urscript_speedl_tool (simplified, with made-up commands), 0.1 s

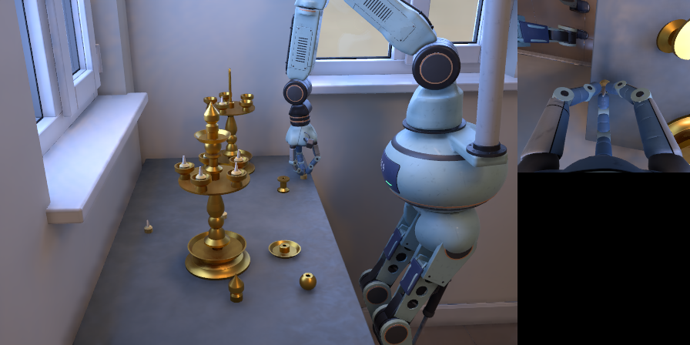R 136 618 1480, 10 100 0, -95 9 31, 9, tips 0 -13 146, 11 6 147, -11 6 147. Base. Camera 648, 0 39 92, 100 1 0

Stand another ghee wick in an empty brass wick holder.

speedl(in_tool([0.000, 0.000, 0.000, 0.00, 0.00, 0.00]), a=5)
rq_move(255)
set_thumb([0.000, 0.011, 0.000])
set_index([-0.015, -0.010, 0.000])
set_middle([0.015, -0.005, 0.000])
set_base([0.000, 0.000, 0.00])
